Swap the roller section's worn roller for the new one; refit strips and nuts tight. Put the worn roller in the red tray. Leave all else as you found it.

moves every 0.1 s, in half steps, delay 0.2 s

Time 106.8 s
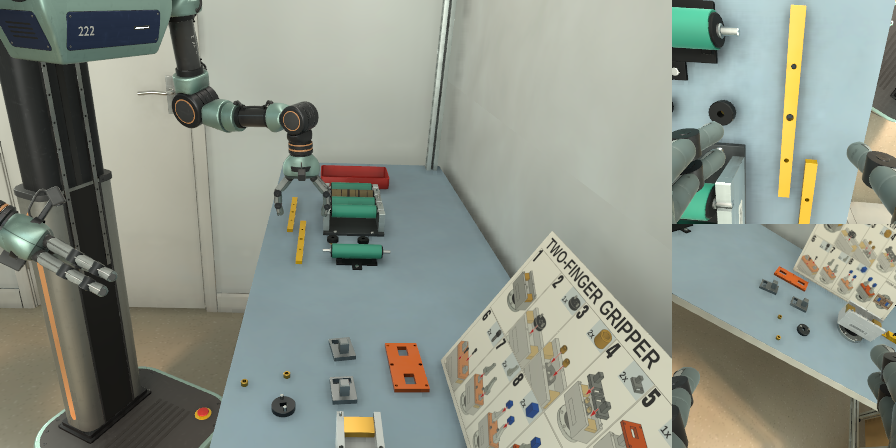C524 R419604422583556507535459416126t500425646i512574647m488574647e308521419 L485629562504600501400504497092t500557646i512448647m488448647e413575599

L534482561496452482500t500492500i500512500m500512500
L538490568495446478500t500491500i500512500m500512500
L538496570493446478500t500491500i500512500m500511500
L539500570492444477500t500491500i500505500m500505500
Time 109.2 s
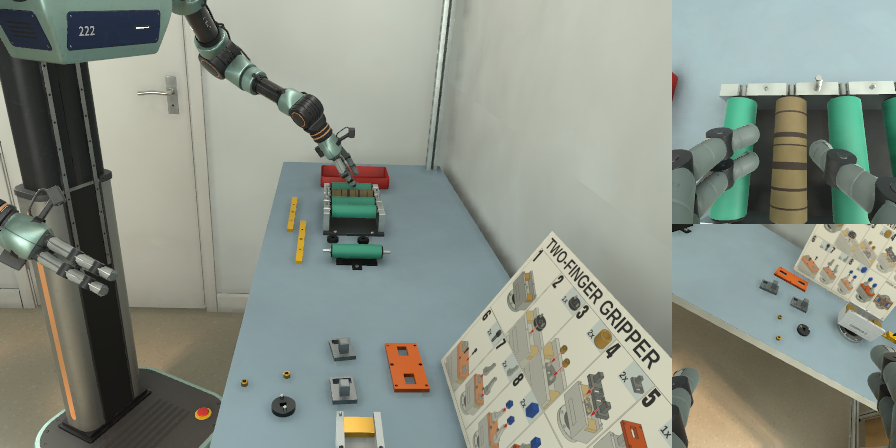C524 R419603423583556507535459416126t500425646i512574647m488574647e308521419 L517627614556582512501514401038t500528646i512473646m488473646e421549643

L498546499
L498532499
L498518501
L499506502
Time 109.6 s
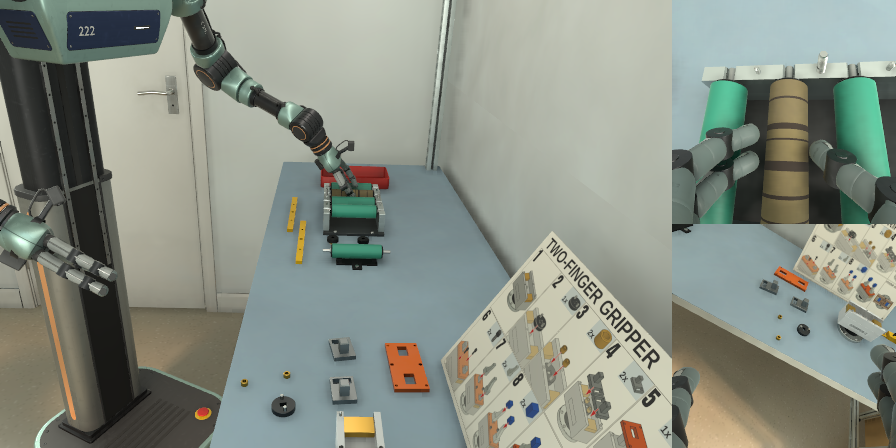C524 R419603423583556507535459416126t500425646i512574647m488574647e308521419 L517636614556582512501514401038t500528646i512473646m488473646e418556637

hold
Lm500499501
Lt500499500
Lt500495500i500504501m500504501
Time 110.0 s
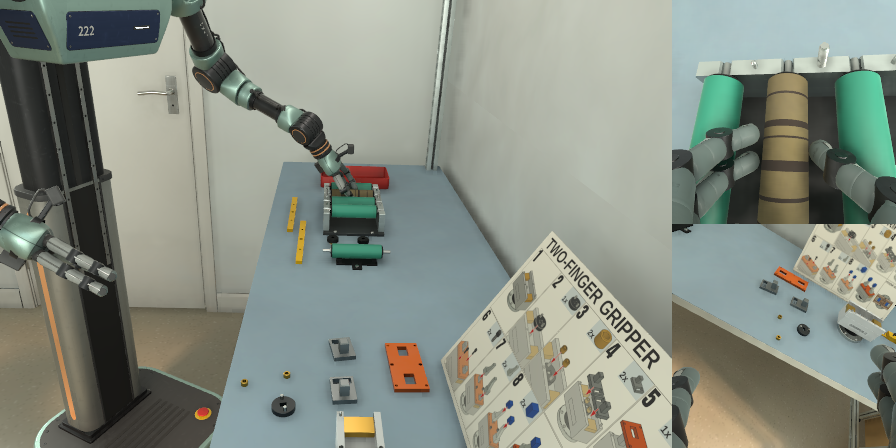C524 R419603422583556507535459416126t500425646i512574647m488574647e308521419 L518638614556582512501514401038t500528646i512473646m488474646e418558635

Lt500495500m500505500
Lt500498500i500505500m500505500
Lt500501500i500506500m500501500
Li500506500
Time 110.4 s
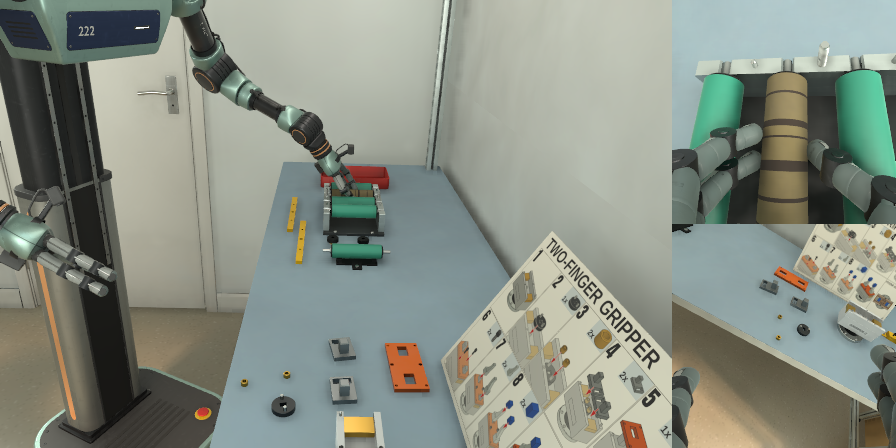C524 R419604422583556507535459416126t500425646i512574647m488574647e308521419 L517638614556582512501514401032t500525646i512476647m488476647e418558635

Lt500498500i500501500m500501500
Lt500489497i500505498m500508498
Lt500481494i500511496m500513496
Lt500483494
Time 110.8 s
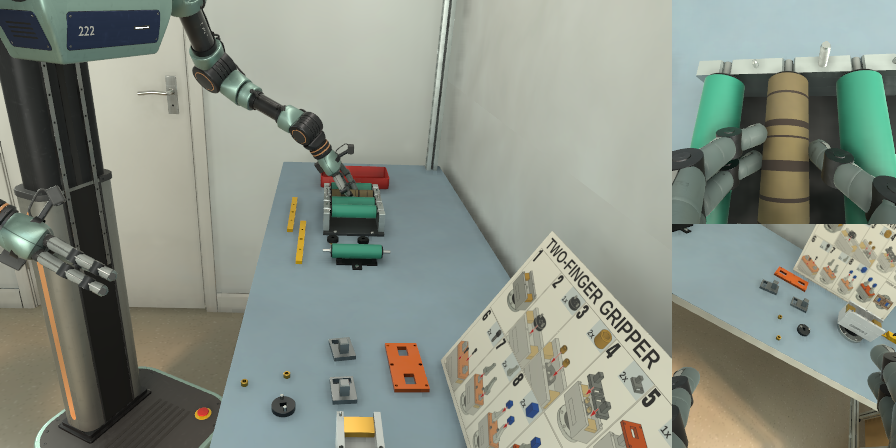C524 R419603423583556507535459416126t500425646i512574647m488574647e308521419 L517638614556582512501514401032t500526646i512479647m488477647e418558635

Lt500483494i500512496m500513496
L499494502
L498486501
L498466501t500483494i500513496m500514496
L499444502t500482493i500514495m500515495
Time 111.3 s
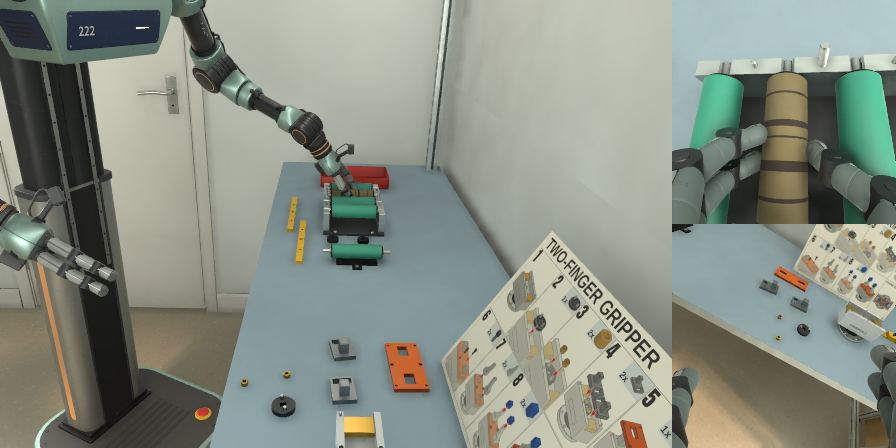C524 R419604422583556507535459416126t500425646i512574647m488574647e308521419 L518638614556582512501514401028t500524645i512479647m488478647e418557635

L499436510500498500500t500481493m500516495
L498440522t500480493i500515495
L500458548t500478492i500517494m500518494
L501480577498498499500
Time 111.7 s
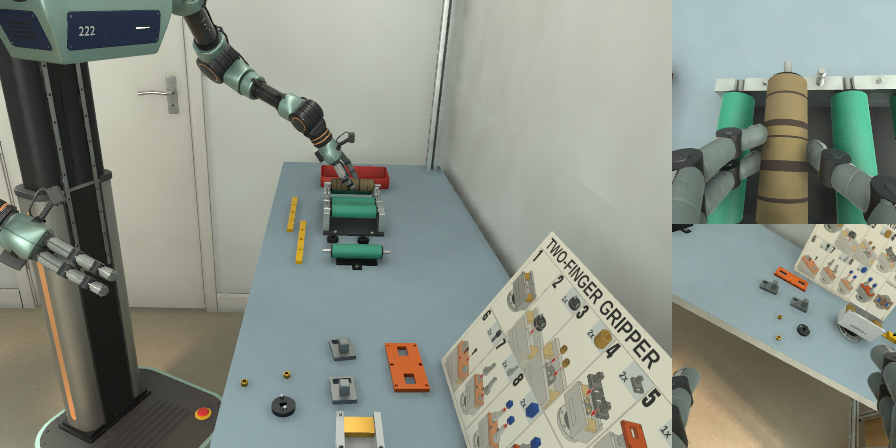C524 R419603423583556507535459416126t500425646i512574647m488574647e308521419 L518628615556582513502514401028t500524645i512480647m488478647e420550643

L499494597
L501496608
L500498610500498500500
L500498612500496500500
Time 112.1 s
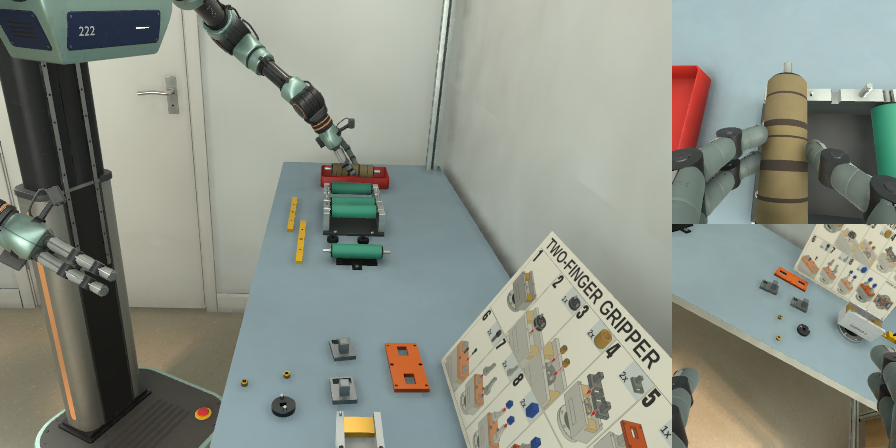C524 R419603423583556507535459416126t500425646i512574647m488574647e308521419 L518623630556582513503513401028t500524645i512480647m488478647e427531655

L500496610
L500496612500498500500
L498498593
L498500570500496500500
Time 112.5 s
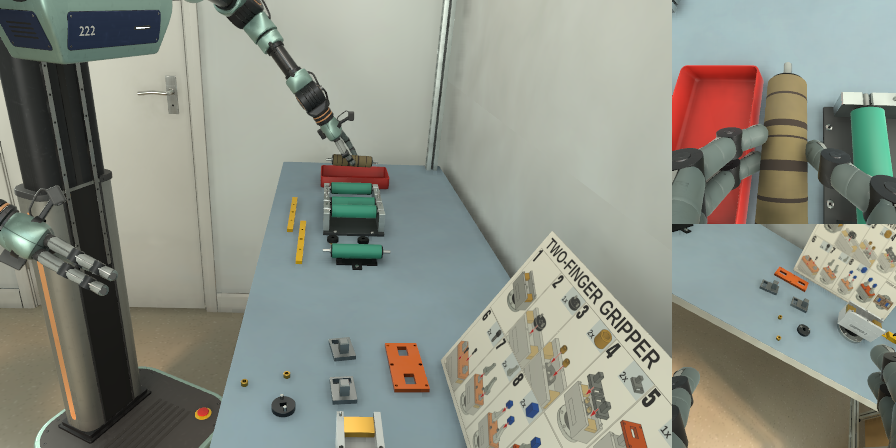C524 R419603423583556507535459416126t500425646i512574647m488574647e308521419 L518623654556582513504513401028t500524645i512480647m488478647e436514658

L499502551
L498502547
L499506545
L499516535
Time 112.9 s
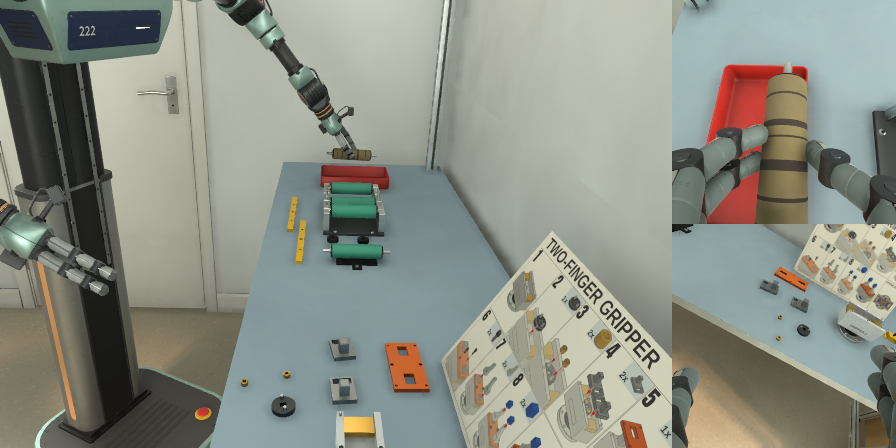C524 R419603423583556507535459416126t500425646i512574647m488574647e308521419 L518623671555582514506512401028t500524645i512480647m488478647e435514658

L500524525
L501528519500500500500
L500530516
L497528510
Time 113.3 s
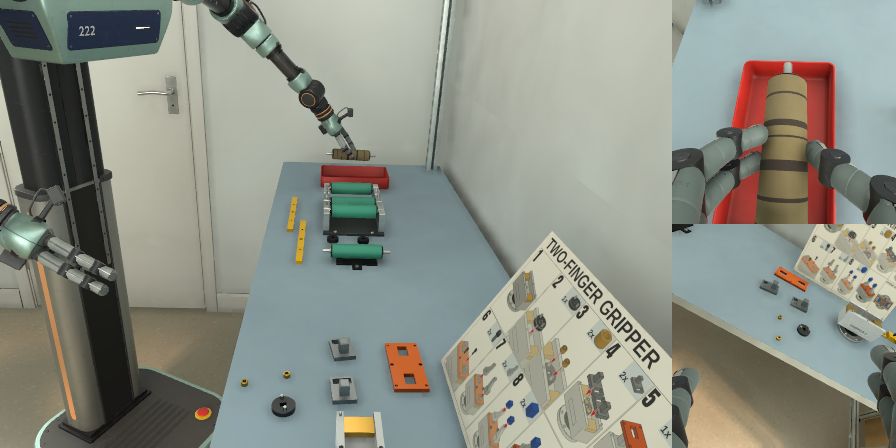C524 R419603423583556507535459416126t500425646i512574647m488574647e308521419 L518627679555582514507513401028t500524645i512480647m488478647e431522657

L498524501
L498514499
hold
L499496502500500500500
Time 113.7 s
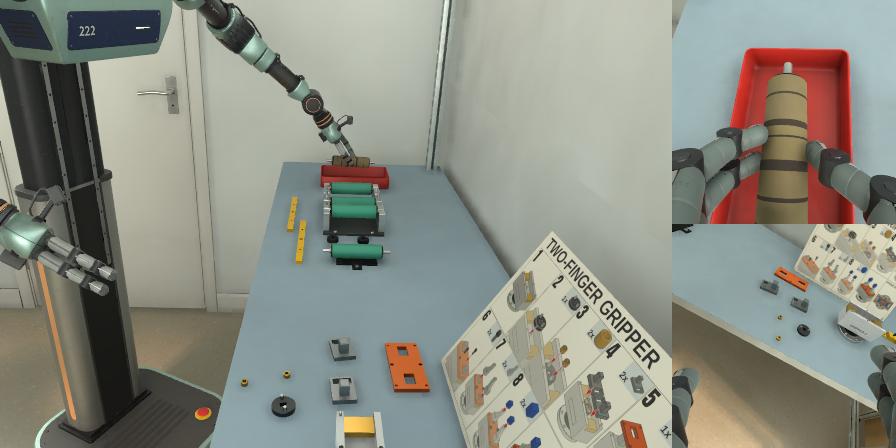C524 R419603423582556507535459416126t500425646i512574647m488574647e308521419 L518633681555582514507512401028t500524645i512480647m488478647e429533653

hold
hold
L497504497
L497514497
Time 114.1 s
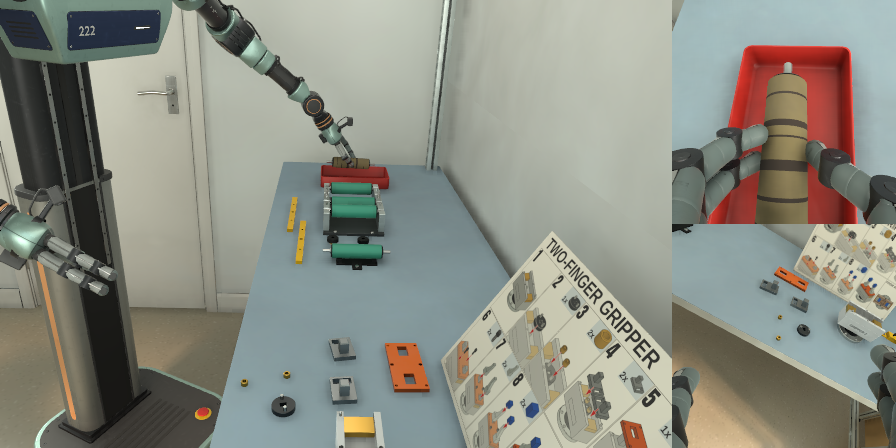C524 R419603423583556507535459416126t500425646i512574647m488574647e308521419 L518634681555582514507512401028t500524645i512480647m488478647e429534652

L496532499
L498542499
L498540499
L498530499
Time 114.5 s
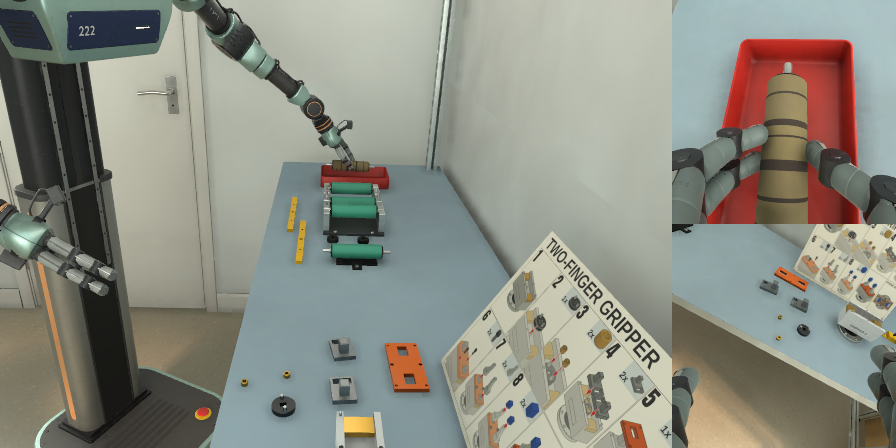C524 R419603423583556507535459416126t500425646i512574647m488574647e308521419 L518638681555582514507512401028t500524645i512480647m488478647e429539650

L498520499
L498514499
hold
hold
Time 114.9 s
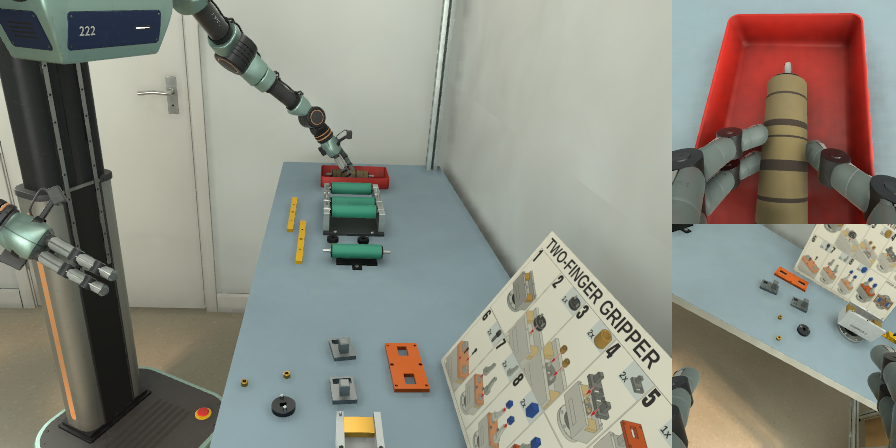C524 R419603423582556507535459416126t500425646i512574647m488574647e308521419 L518645680555582514507512401028t500524645i512480647m488478647e432546643

hold
L498500499t500489496i500508497m500510497
Lt500499500i500501500m500501500
Lt500502500i500499500m500499500
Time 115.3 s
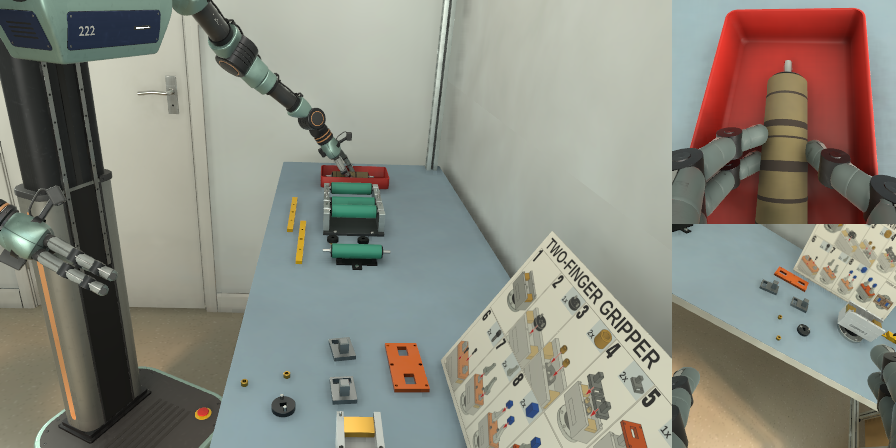C524 R419603423583556507535459416126t500425646i512574647m488574647e308521419 L518646681555582514507512401028t500524645i512480646m488478647e433547642

Lt500502500i500497500m500497500
Lt500503500i500496500m500496500
L500498500t500505500i500492500m500494500
L499488502i500494500m500496500
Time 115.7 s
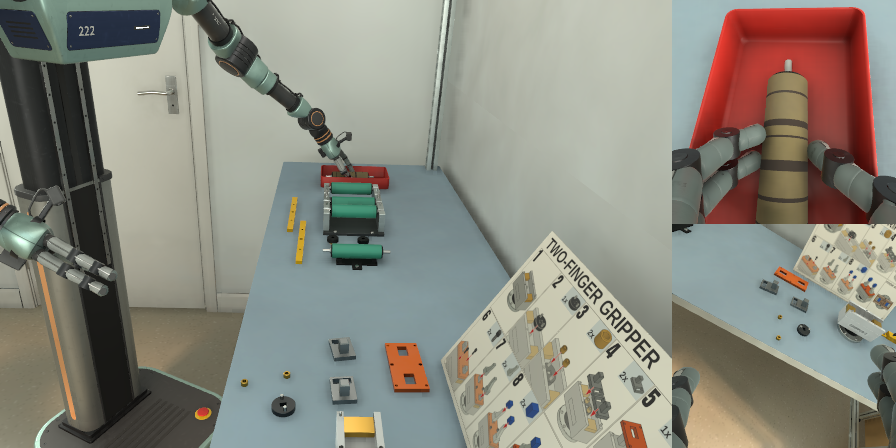C524 R419603423583556507535459416126t500425646i512574647m488574647e308521419 L518646680555582514507512401033t500527646i512477647m488475647e433547642

L499472502t500502500m500498499
L498448501
L498428499
L498434491
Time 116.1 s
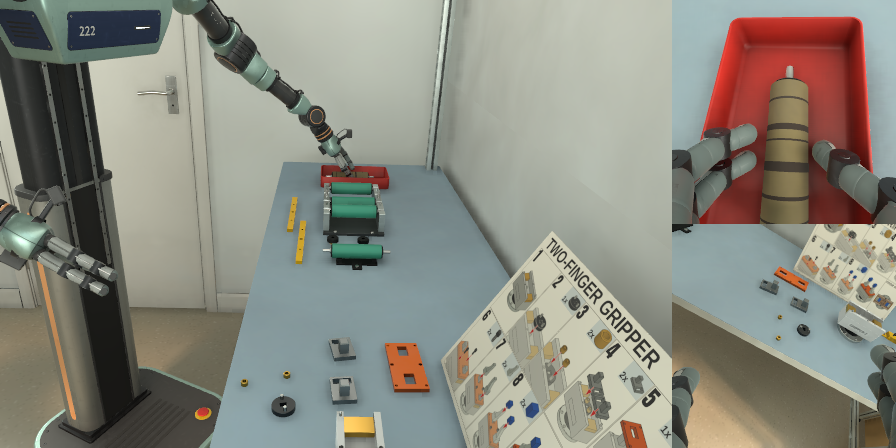C524 R419603423583556507535459416126t500425646i512574647m488574647e308521419 L518642681555582514507512401042t500531646i512471647m488471647e431545644

L498446483
L499454479
L500456477
L498468467498500499500
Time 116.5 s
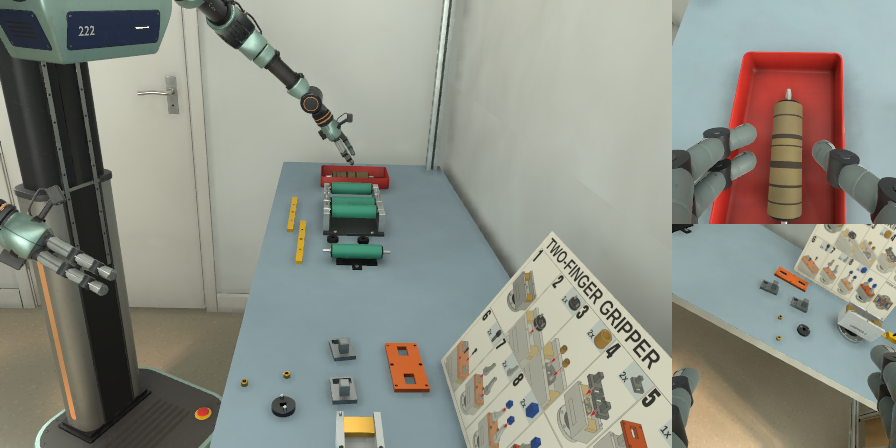C524 R419603423583556507535459416126t500425646i512574647m488574647e308521419 L518629679555582514506513401042t500530646i512471647m488471646e429529655

L498482454496500501500
L498488452
L498486452
L497490431496500499500
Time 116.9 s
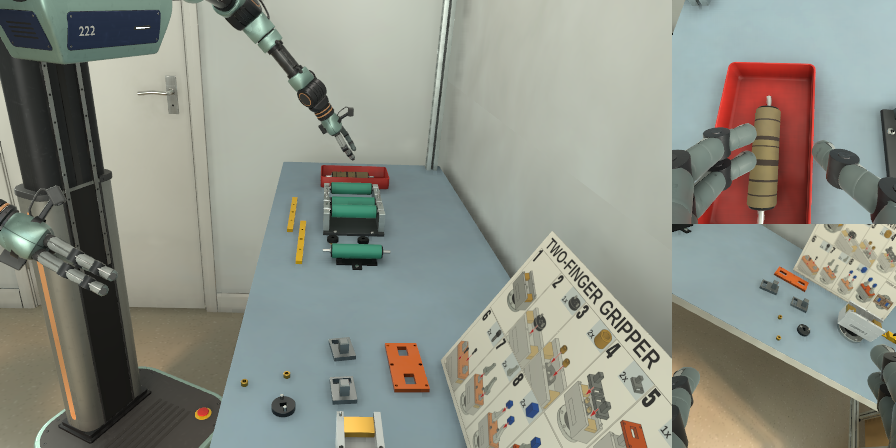C524 R419603423583556507535459416126t500425646i512574647m488574647e308521419 L518624671555583513506511401042t500530646i512471647m488471646e434516658

L498496404
L499496392496500499500
L498496388494502498500
L498498390494502500500
